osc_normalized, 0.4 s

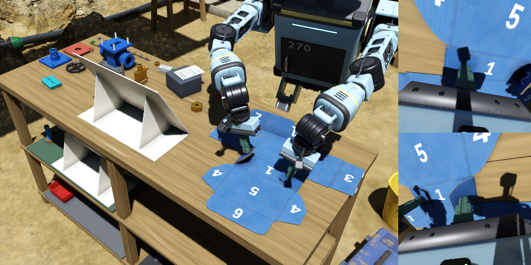R 652 -63 50, 2 26 -96, -11 -96 -26, 0. L 673 102 21, -2 -15 -99, -12 -98 15, 0. Base. Camera 1609 232 924, -69 -34 -63, -45 89 1

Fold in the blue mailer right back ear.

[0.013, 0.112, -0.175, -0.188, 0.021, -0.002, 1.00, 0.000, 0.000, 0.000, 0.000, 0.000, 0.000, 1.00, 0.000, 0.000, 0.000]
